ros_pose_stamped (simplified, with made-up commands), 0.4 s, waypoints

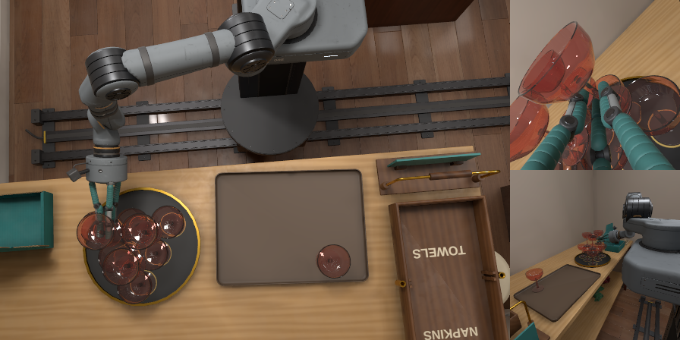R 543 -499 1029, 94 -12 -31, -13 -99 1, 17. Base. Camera 617 -128 2253, -17 2 -99, 8 100 1
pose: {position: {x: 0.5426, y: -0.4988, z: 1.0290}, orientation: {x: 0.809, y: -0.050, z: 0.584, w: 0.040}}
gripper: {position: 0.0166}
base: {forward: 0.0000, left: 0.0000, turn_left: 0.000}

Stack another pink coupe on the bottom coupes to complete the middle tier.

pose: {position: {x: 0.5469, y: -0.4940, z: 1.0221}, orientation: {x: 0.810, y: -0.052, z: 0.583, w: 0.039}}
gripper: {position: 0.0000}
base: {forward: 0.0000, left: 0.0001, turn_left: 0.000}
